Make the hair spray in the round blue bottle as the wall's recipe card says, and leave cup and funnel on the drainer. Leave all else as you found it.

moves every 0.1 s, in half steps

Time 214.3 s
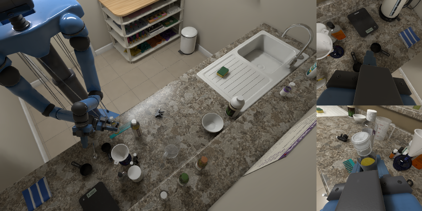C558 R420769374593533486498466406041e293763409 L387738332497577436400500505000e380748427

R440490406482518494500
R444490401482520494500
R449492398482520494500
R452490393483518493500
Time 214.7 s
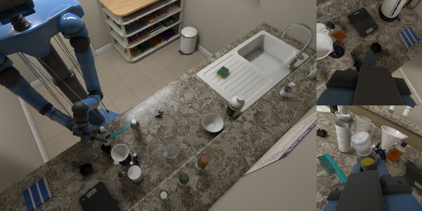C558 R408767352592526470484455412041e287763411 L387738332497577436400500505000e381748427

R456490391483518493500
R456490388482518494500
R455490390484518495500
R455490392484518495500
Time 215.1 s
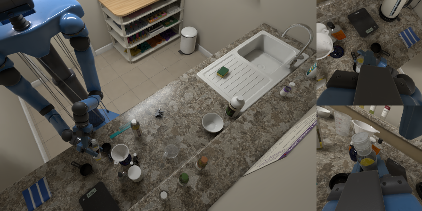C558 R398764328588518456471445421041e289763410 L387738332497577436400500505000e381748427

R459490398484518495500
R468492419488514496500
R476496448492510497500
R487496473494506498500
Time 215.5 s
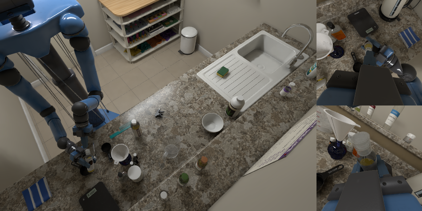C558 R392763313584511447463440429041e292763406 L387739332497577436400500505000e381748427

R496498492
hold
hold
hold
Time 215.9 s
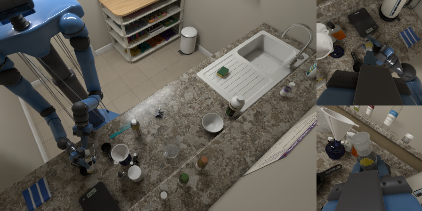C558 R391763312584510446463439430041e292762406 L387738332497577436400500505000e381748427

hold
hold
L500500500
hold
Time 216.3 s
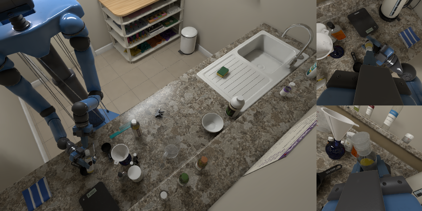C558 R392763312584510446463439430041e292763406 L387739332497577436400500505000e381748427

hold
L500500500501504496500
L497504500500510490500
L496506502499518484500
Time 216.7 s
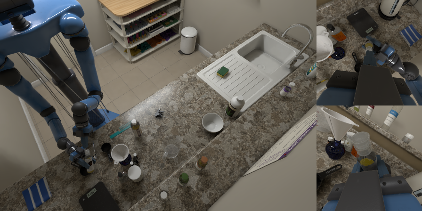C558 R392763312584511446463439430041e292762406 L387739332497577436401505510000e380748427

L495508504498524479500
L494510505499526477500
L492510504499528477500
L493510502498528476500
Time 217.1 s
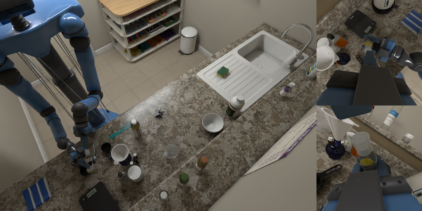C558 R392763312584510446463439430041e292763406 L386741332498577436407522530000e380749429

L493510502498528476500
L492510504499528477500
L493510502498526479500
L496514499499520482500
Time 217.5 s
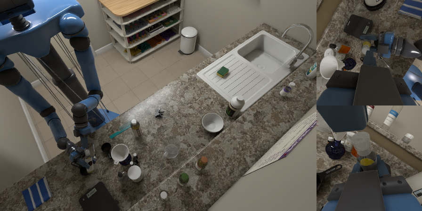C558 R392763312584510446463439430041e292762406 L384744333498576435420538547000e379751431

L496516495499514487500
L499514492
L499510492
L499506494
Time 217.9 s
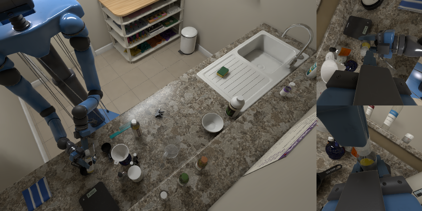C558 R392763312584511446463439430041e292762406 L384747331498576435424541551000e378751432

hold
hold
hold
hold
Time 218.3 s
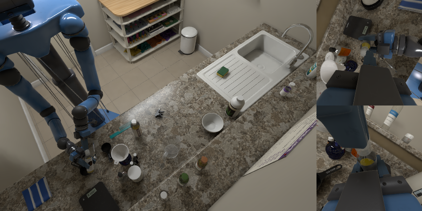C558 R392763312584510446463439430041e292763406 L384747331498576435424541550000e378751432

hold
L500500500
L501502498
L501504496
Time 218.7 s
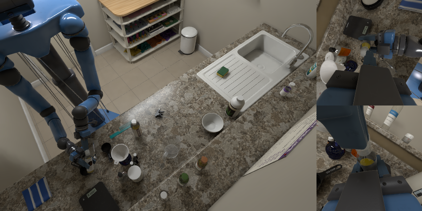C558 R392763312584511446463439430041e292763406 L384748331498576436424540550000e378751432

L499506494
L500508493
R500498503500500500500 L499510492
R500496503 L499510492
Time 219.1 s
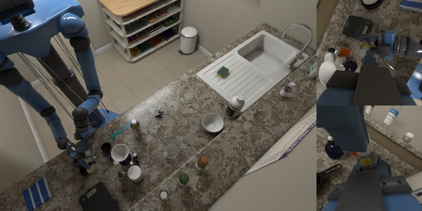C558 R391764312584511446463440429041e292762406 L384749330498576436424541550000e378751432

L499510492
R499498502500500500500 L499498502
L500498503
hold
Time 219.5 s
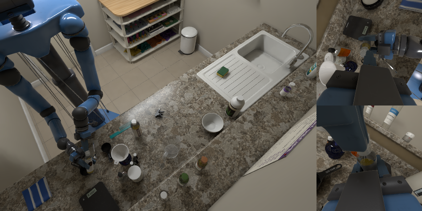C558 R391764312584512446463440429041e292762405 L384749330498576435424541550000e378751432

hold
hold
hold
L500490507
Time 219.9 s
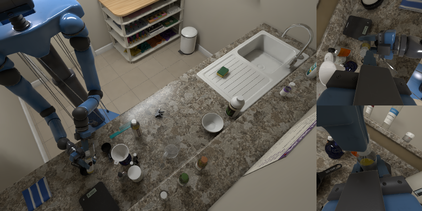C558 R391764312584512446463440429041e292762405 L384749330498576436424540550000e378751432

L500480517
L503470530
R500498503 L509470539500496503500
R498496509500502507500 L527502535501484508500
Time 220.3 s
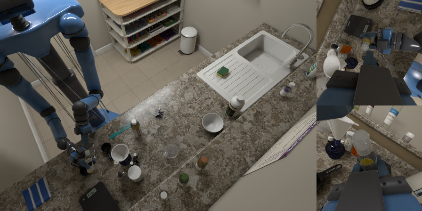C558 R391763312583512446463440429041e292762406 L386743337499576435422539548000e379752433

R498490516501506516500 L544540525504472515500
R498486523502510524500 L550558520503468517500
R494482528503512530500 L548558516501470516500
R490486530502516531500 L548558516504470515500
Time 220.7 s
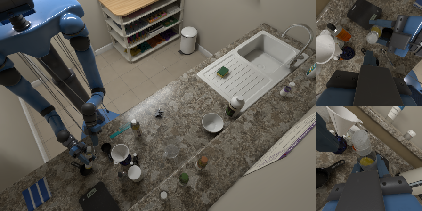C558 R390760318575528440470435431041e291763407 L396756341504578437408528529000e381755441

R488500533497520530500 L551566518504468518500
R488520533491520526500 L557574520503464520500
R489544532481520516500 L562576521503462520500
R491560528474520508500 L560574520503462520500
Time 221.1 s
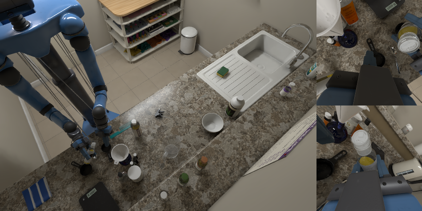C558 R388767325559533427471424442041e288763411 L409772345508580441401513503000e382758448

R493564527473516503500 L553568519503466517500
R494562525474514501500 L547562517502470514500
R495552521479512502500 L541550512502474511500
R497536515484508501500 L530538510503480510500
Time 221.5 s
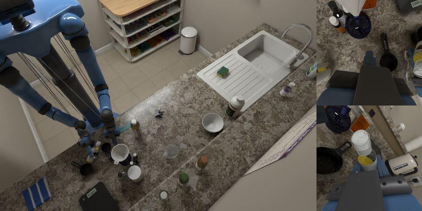C558 R387780330551520416467415460041e284763413 L419785348512583445402502482000e383759451

R498520509490504500500 L517522507501488506500
L508508503
R499500502
L499498502
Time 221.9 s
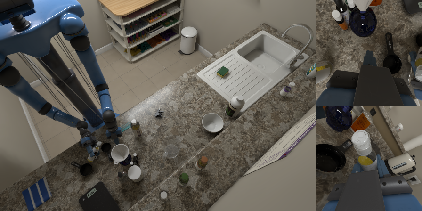C558 R387782331550517415467413463041e284763412 L421787349513583445402500478000e384759452

R498500499500500500509
R498498496496500505500
R498498496493498512500
R495500494488496523500
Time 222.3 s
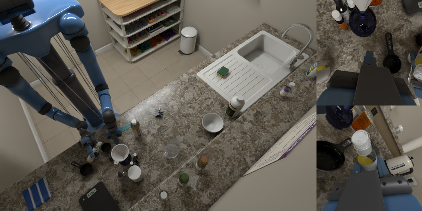C558 R386782330550517415473410466041e284763412 L421787349513583445402501478000e384759452

R490502490481494533500
R490500490476492539500
R494500491474492543500
R498498493474492545500
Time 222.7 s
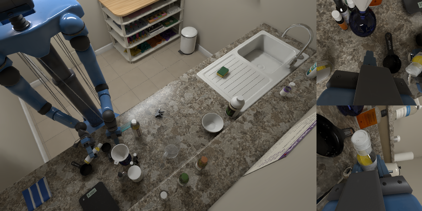C558 R385782328550517415504402483041e284763413 L421787349513583445402501478000e384759452

R502498494474490545500
R505494496474490543500
R507488498474492543500
R510480500475492544500
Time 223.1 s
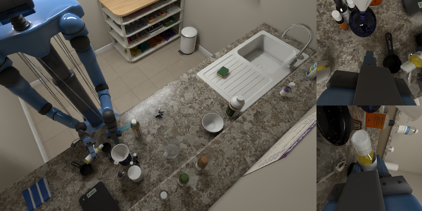C558 R386780327550517415538407503041e285763412 L421787349513583445402501478000e384759452

R514472501475490544500
R515470503475490544500
R518472506474492543500
R521474508474492543500
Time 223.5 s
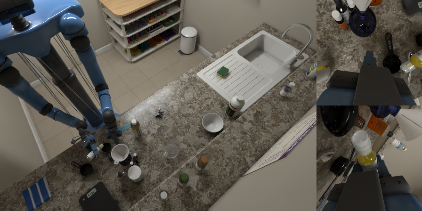C558 R390774328550517415565427523041e287763411 L421787349513583445402501478000e384759452

R524476508475490544500
R520480507478492536500
R514486505485494524500
R508492503492496514500
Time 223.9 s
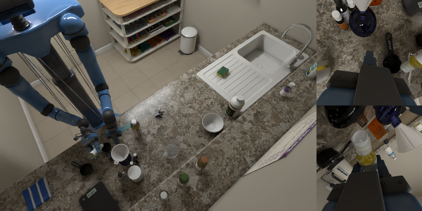C558 R394771329550517415578449536041e290763410 L421787349513583445402501478000e384759452

hold
hold
hold
hold
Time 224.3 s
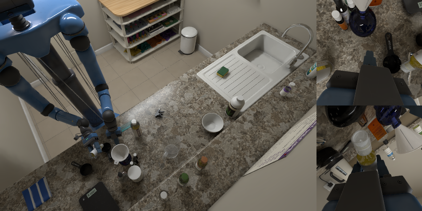C558 R394770329550518415579450536041e290763410 L421787349513583445402501478000e384759452

hold
R500500500500500500507
hold
R499498502
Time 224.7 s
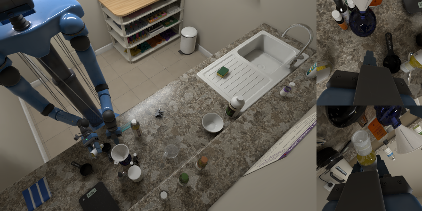C558 R394770329550518415579450536041e290763410 L421787349513583445402501478000e384759452

hold
hold
hold
hold
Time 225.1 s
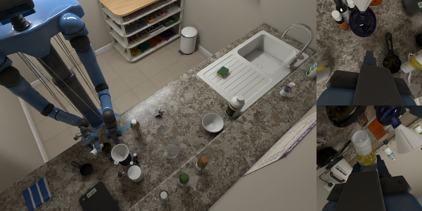C558 R394770329550518415579450536041e290763410 L421787349513583445402501478000e384759452

hold
hold
hold
hold
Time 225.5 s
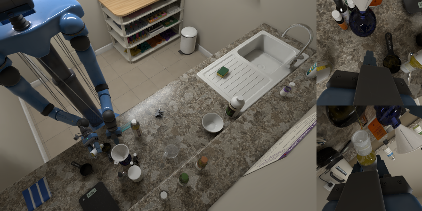C558 R394770329550518415579450536041e290763410 L421787349513583445402501478000e384759452

hold
hold
hold
hold
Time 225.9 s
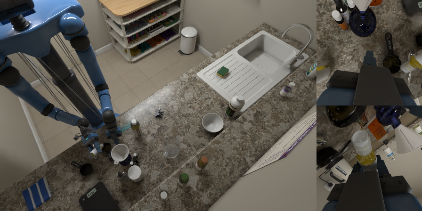C558 R394770329550518415579450536041e290763410 L421787349513583445402501478000e384759452

hold
hold
hold
hold
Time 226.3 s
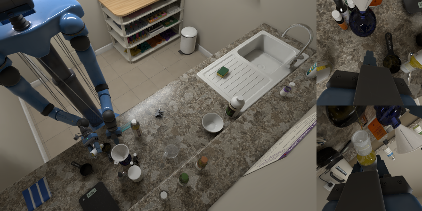C558 R394770329550518415579450536041e290763410 L421787349513583445402501478000e384759452

hold
hold
hold
hold
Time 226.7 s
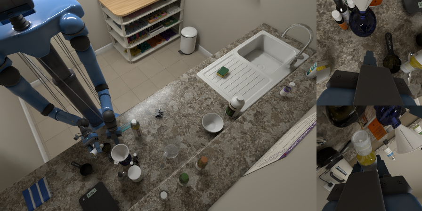C558 R394770329550518415579450536041e290763410 L421787349513583445402501478000e384759452

hold
hold
hold
hold
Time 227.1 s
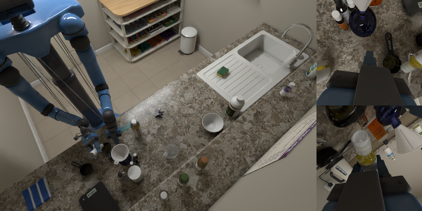C558 R394770329550518415579450536041e290763410 L421787349513583445402501478000e384759452

hold
hold
hold
hold
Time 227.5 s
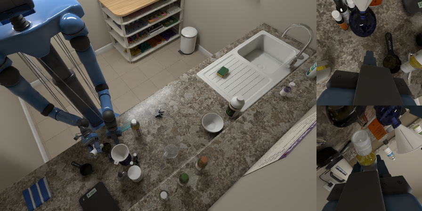C558 R394770329550518415579450536041e290763410 L421787349513583445402501478000e384759452

hold
hold
hold
hold
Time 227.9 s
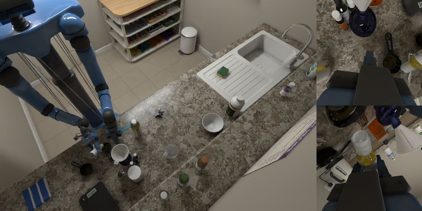C558 R394770329550518415579450536041e290763410 L421787349513583445402501478000e384759452

hold
R500500500500500500509
hold
R500498500
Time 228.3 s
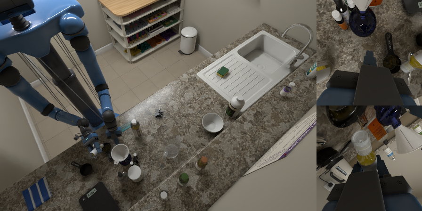C558 R394771329550518415579450536041e290763410 L421787349513583445402501478000e384759452

hold
hold
hold
hold
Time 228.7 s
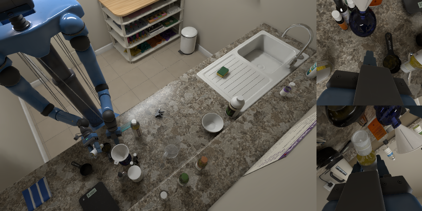C558 R394770329550518415579450536041e290763410 L421787349513583445402501478000e384759452

hold
hold
hold
hold
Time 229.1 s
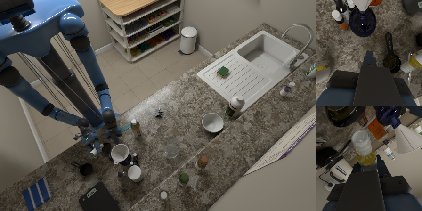C558 R394770329550518415579450536041e290763410 L421787349513583445402501478000e384759452

hold
hold
hold
hold
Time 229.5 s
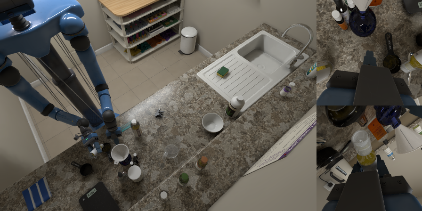C558 R394770329550518415579450536041e290763410 L421787349513583445402501478000e384759452

hold
hold
R500500500500500500504
hold
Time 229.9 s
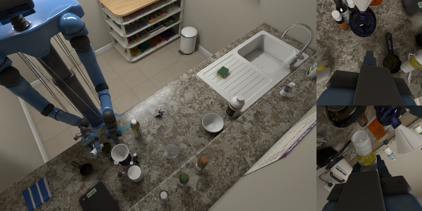C558 R394771329550518415579450536041e290763410 L421787349513583445402501478000e384759452

hold
hold
hold
hold
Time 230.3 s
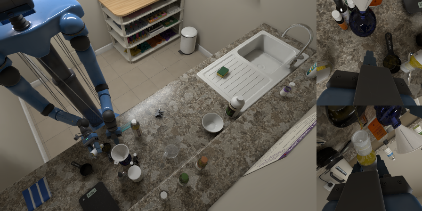C558 R394770329550518415579450536041e290763410 L421787349513583445402501478000e384759452

hold
hold
hold
hold
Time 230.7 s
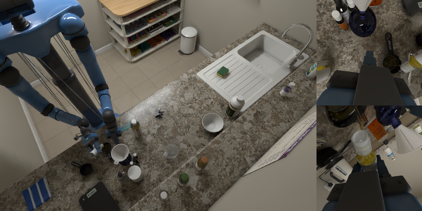C558 R394770329550518415579450536041e290763410 L421787349513583445402501478000e384759452

hold
hold
hold
hold
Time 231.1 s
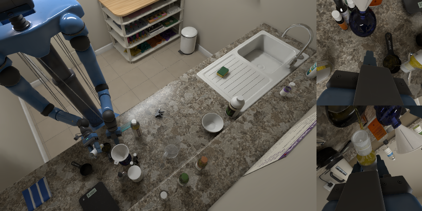C558 R394770329550518415579450536041e290763410 L421787349513583445402501478000e384759452

hold
hold
hold
hold
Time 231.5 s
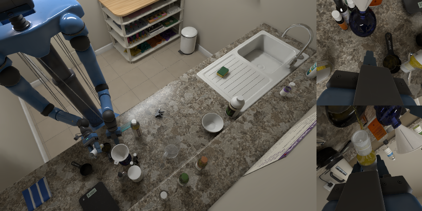C558 R394770329550518415579450536041e290763410 L421787349513583445402501478000e384759452

hold
hold
hold
hold
